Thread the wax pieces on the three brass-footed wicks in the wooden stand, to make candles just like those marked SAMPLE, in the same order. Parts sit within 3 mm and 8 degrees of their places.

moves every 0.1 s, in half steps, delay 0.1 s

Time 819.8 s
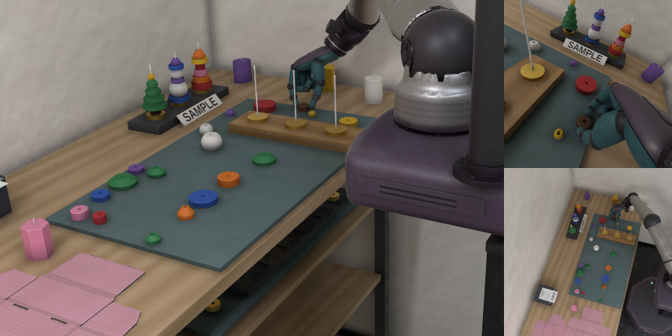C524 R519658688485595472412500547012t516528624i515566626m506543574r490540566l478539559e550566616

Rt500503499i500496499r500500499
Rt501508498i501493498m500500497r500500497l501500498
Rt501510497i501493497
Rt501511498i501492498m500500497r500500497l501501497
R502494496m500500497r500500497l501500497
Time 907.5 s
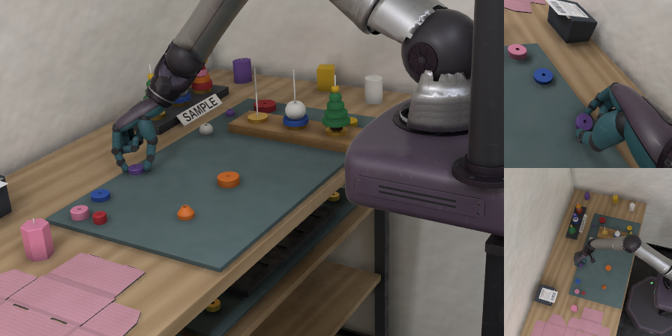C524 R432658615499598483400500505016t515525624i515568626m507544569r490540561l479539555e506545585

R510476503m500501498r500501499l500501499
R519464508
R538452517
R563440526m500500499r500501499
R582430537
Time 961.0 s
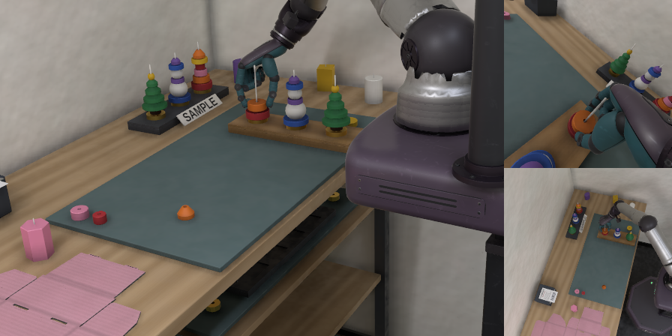C524 R492647663496596473401500514024t515520624i515572625m506545563r490543556l478542551e537547606

Rt500495500i500505500
Rt500493500i500508500m500499505r500498504l500498504
Rt500496500i500506500m500500506r500499503l500499503
Rm500500506r500498507l501498506
Rm500500506r500499504
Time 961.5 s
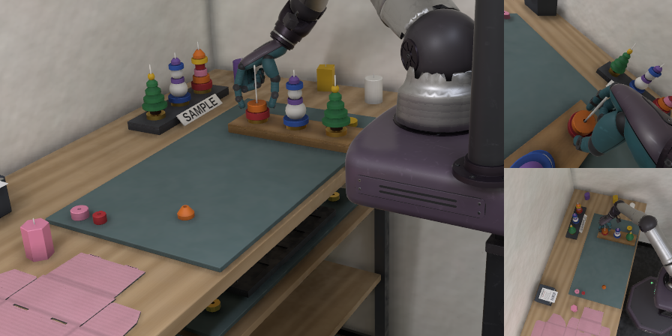C524 R492647663496596473401500514034t515513625i515580625m506544567r490542558l478540553e537547607

Rm500499505r500500504l500500503
Rm500499504r500500502l500500502
Rr500500502l500500502
Rl501499502
Rr500500502
Rr500499501
R500492498r500499501
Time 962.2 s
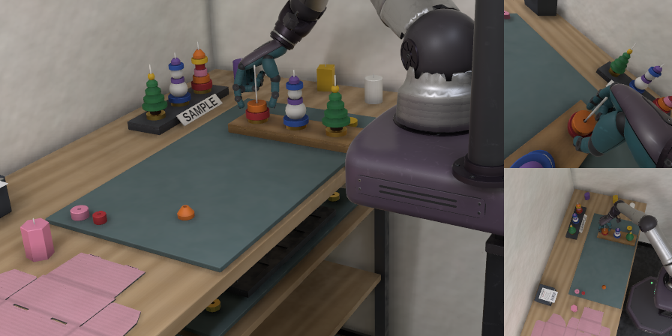C524 R492647663496596473401500514034t515513624i515580625m506544574r490541565l479539559e537547607

R500480498
R500458496
R502434496
R493418485502498500500t500505500i500495500
R475412466502496500500
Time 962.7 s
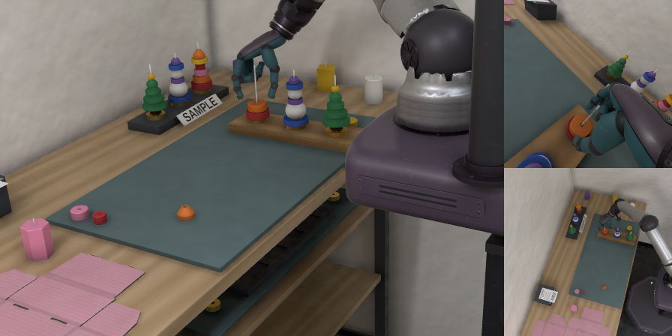C524 R492640663496596473401500514034t515513624i515580625m506544574r490540566l479539559e537544605

R454424440502494500500t500501500i500499500
R434446418502492500500t500506499i500495499m500500499r500500499l500500499
R425470403502492500500t500499500i500499500m500500501r500500501l500501500e464448441
R418490397502492500500t500504500i500495500m500500499r500500499
R418502395502492500500t500499500i500501500m500500501r500500501l500500501
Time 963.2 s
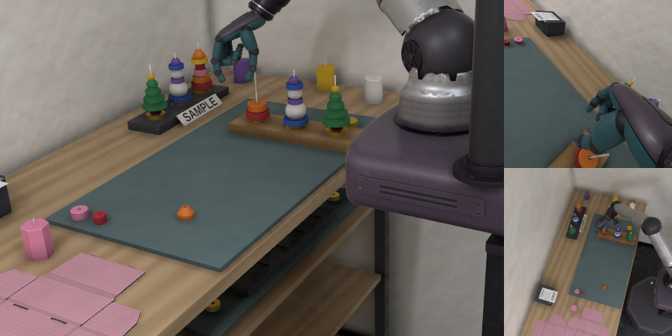C524 R481628650497597475400500509026t515518624i515575625m506544574r490540566l479539559e534531595

R418508395504492500500i500501500
R418512395504492500500t500499500
R418516395504492500500
R420520397502492500500
R420524397502492500500
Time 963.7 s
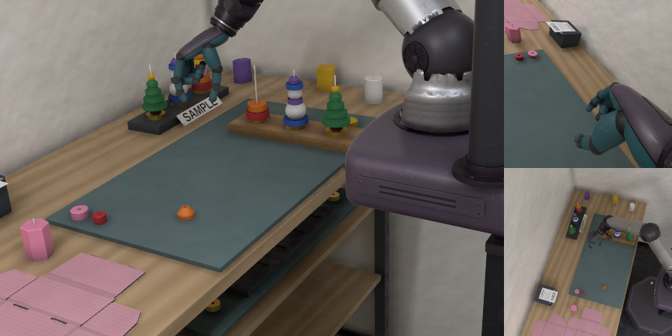C524 R462630628499597477400500503027t515518624i515575625m506544574r490540566l478539560e527525585

R420526397502492500500e459500466
R420528397504492500500e454504464
R420528397504492502500e455508466
R420530399504492502500
R422530399
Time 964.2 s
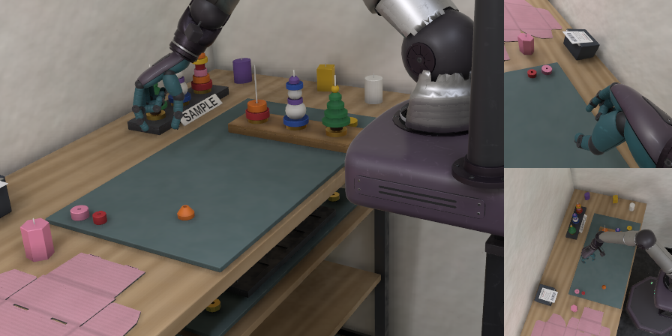C524 R445636607501598479400500497027t515518624i515575625m506544574r490540566l478539560e518525578

R422534401502494500500
R422534399502492500500
R422536401504492502500
R422536401504492502500e444532463
R422538401502492502500e442536459
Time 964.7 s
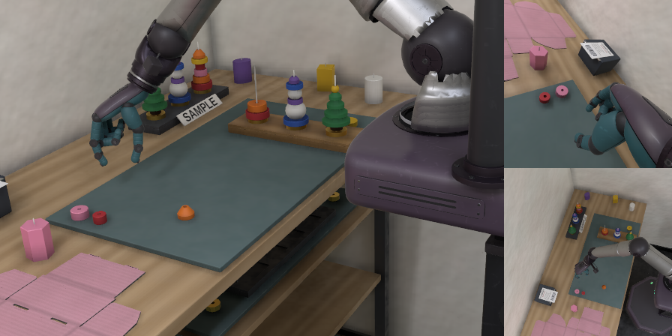C524 R428643587502598481400500492027t515518624i515575625m506544574r490540566l478539560e508529572

R429536410502494502500
R445532429502496502500
R461522451502496502500
R477516468
R486510481
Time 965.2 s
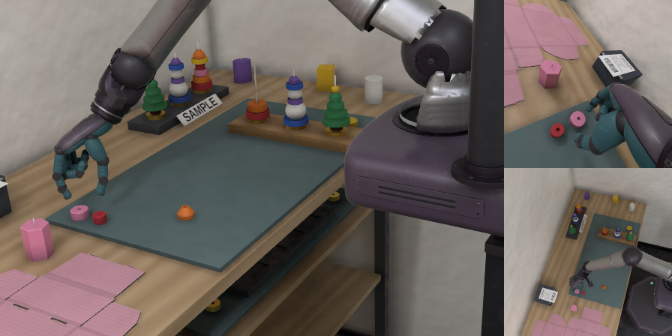C524 R414650571502598483401500488027t515518624i515575625m506544574r490540566l478539560e498536565

hold
hold
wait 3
R504498502
R504498504
hold
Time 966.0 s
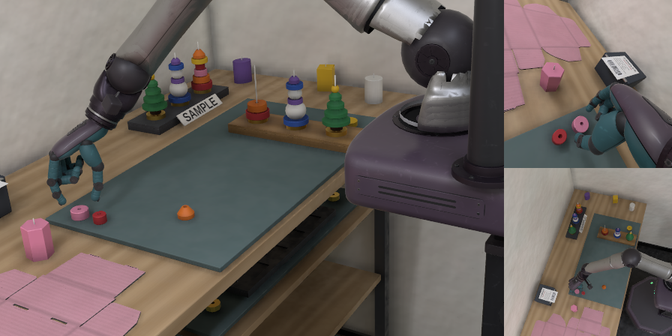C524 R413652570502598483401500487027t515518624i515575625m506544574r490540566l478539560e497538564

R504498504
hold
hold
hold
R500510500
R498520498t500501500
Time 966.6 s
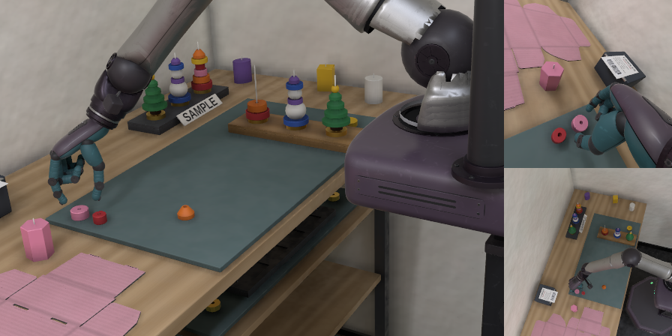C524 R413652570502598483401500487027t515518624i515575625m506544574r490540566l478539560e497538565

R498530498t500505500i500495500m500500499r500500499l501500499
R500530500i500496500m499500500r500500499
R502524500t500505500i500495500m499500500r499500500
R502518502t500504500i500495500m500500501r500500501
Rt500504500l500500501
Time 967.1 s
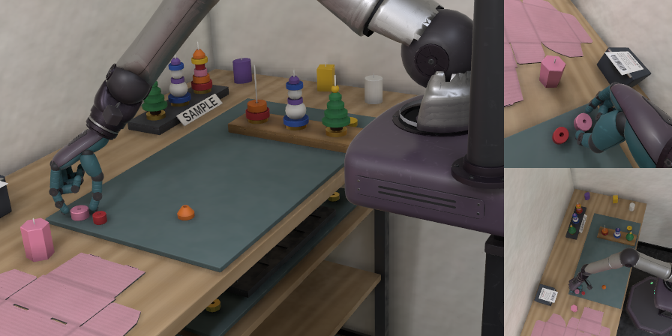C524 R413657570502598483401500487020t515523624i515572625m506543574r490540566l479539559e495541566

Rt500504500i500495500
Rt500501500i500499500
Rt500503499i500496499m500500499r500500499l500500499
Rt500508498i501492498m500500497r500500497l500500497
Rl501500497
R504494502t500508498i501491498m500500497r500500497
R506486503m500500497r500500497l501501497
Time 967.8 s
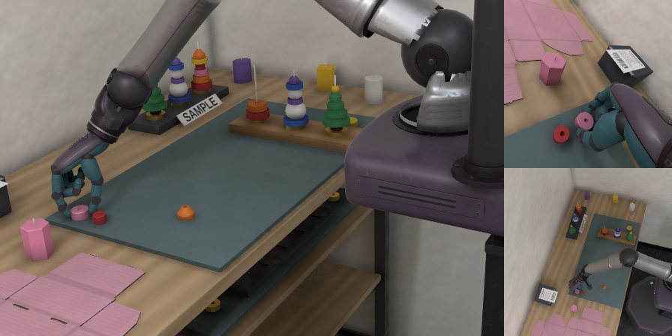C524 R413658570502598483401500487015t515526624i515567625m506543572r490540564l479539557e495542567

R511476509m500500497r500500497
R520466520i501492498m500500497r500500497
R534454539m500500497r500500497l500500498
R554444563
R570438582m500500497r500501497l500500498e548452520
